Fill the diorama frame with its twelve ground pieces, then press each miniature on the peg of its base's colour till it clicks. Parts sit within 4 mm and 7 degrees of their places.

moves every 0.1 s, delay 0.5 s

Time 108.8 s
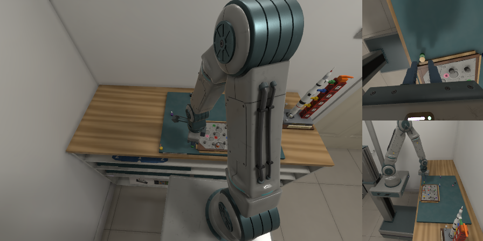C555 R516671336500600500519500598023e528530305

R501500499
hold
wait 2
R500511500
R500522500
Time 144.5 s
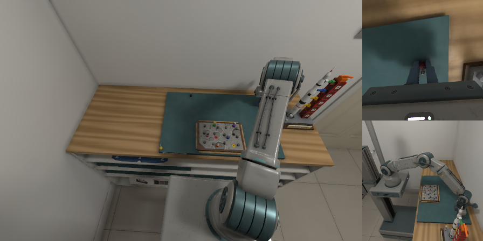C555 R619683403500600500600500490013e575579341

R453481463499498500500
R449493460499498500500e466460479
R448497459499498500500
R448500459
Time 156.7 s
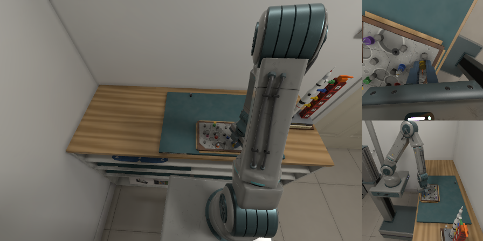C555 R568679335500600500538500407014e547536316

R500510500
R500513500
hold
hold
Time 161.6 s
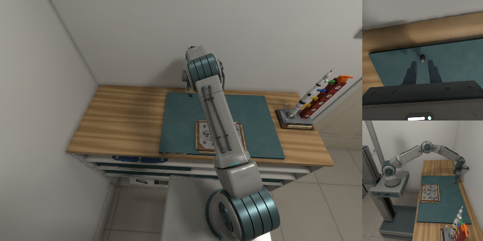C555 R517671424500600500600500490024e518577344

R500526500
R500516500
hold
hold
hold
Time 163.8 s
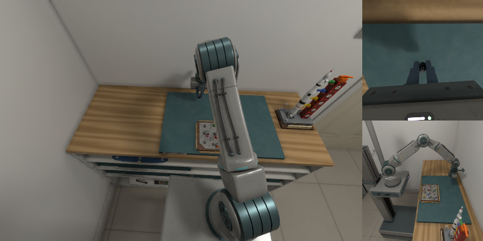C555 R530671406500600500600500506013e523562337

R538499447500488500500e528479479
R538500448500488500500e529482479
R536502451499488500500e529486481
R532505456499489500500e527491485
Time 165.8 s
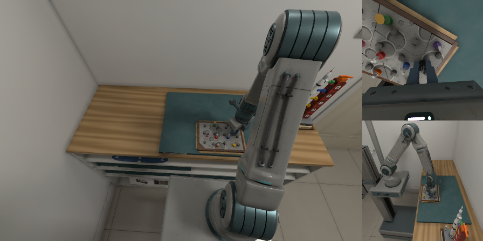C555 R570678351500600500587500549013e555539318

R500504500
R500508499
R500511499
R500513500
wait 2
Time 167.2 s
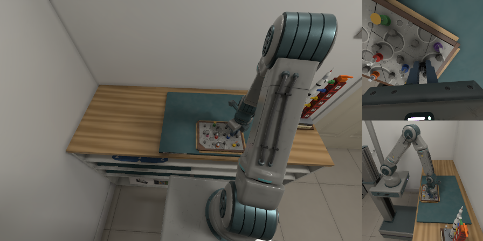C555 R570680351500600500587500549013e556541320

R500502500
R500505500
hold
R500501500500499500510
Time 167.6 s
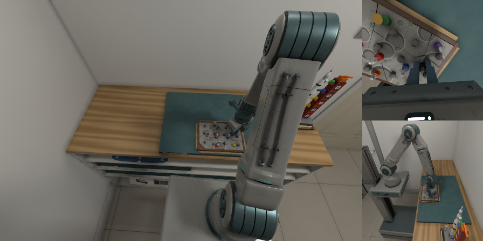C555 R570679351500600500587500549013e555540319

hold
R500501500500500500500
hold
R500499500
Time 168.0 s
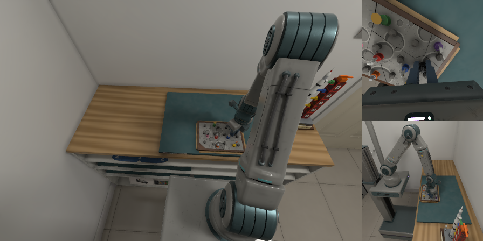C555 R570680351500600500587500549013e556541320

R500491500
R500480500
R500465500
R499453500
R495447500
R488446500500500500540
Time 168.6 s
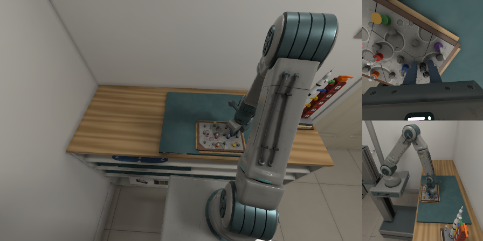C555 R570680351500600500587500549023e556541320

R470447500500500500540
R455449499499500500540
R459460499499500500540
R475473500500500500540
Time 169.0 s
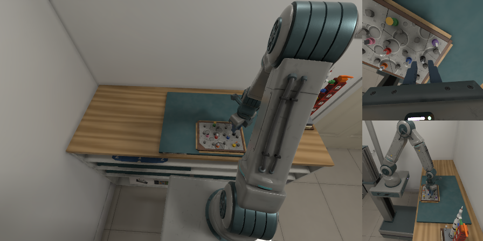C555 R570666351500600500587500549023e552533310

R490487500500500500517
hold
R499500500
hold
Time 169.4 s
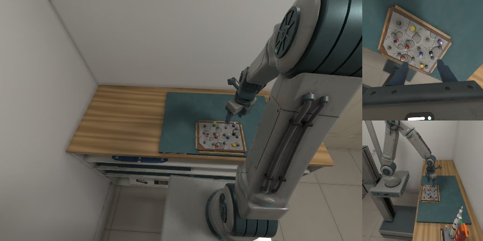C555 R559644351500600500587500549063e544523291

hold
hold
hold
hold
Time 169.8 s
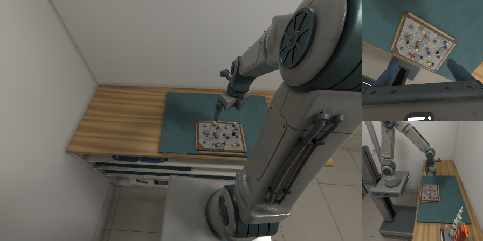C555 R552636351500600500587500549110e542521285

hold
hold
hold
hold
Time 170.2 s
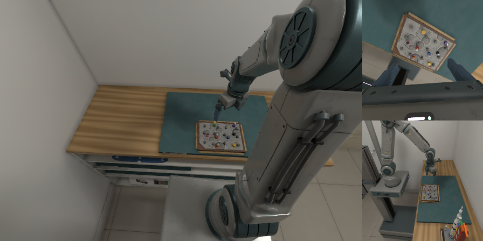C555 R552637351500600500587500549110e542521285

hold
hold
hold
hold
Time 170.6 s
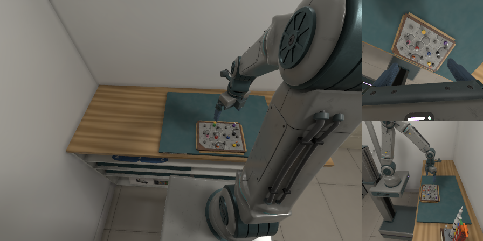C555 R552637351500600500587500549110e542521285

done
